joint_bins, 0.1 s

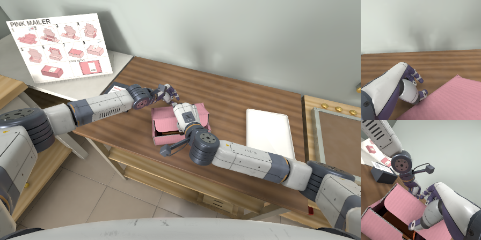R joints 33 29 -72 118 -24 -64 70, 511 11 134, 54 17 -82, 78 25 57, 50, tips 16 -4 125, 15 79 126, 6 44 74, -10 40 66, -21 39 59. L joints 61 29 -88 74 54 -18 64, 654 16 60, 0 -60 -80, -99 12 -9, 10, tips 15 -29 124, 15 -65 126, 6 -43 74, -10 -40 66, -21 -39 59. Torso joints 775. Base. Head 0 55. Camera 123 0 656, 58 0 -81, 0 -100 0

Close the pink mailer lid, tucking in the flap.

126 128 127 128 123 129 130 96 128 130 128 128 126 128 128 128 128 128 128 127 128 128 128 128 128 128 128 128 128 128 36 128 128 128 128 128 128 128 128 128 128 128 128 128 128 128 128 128 128 128 128 128
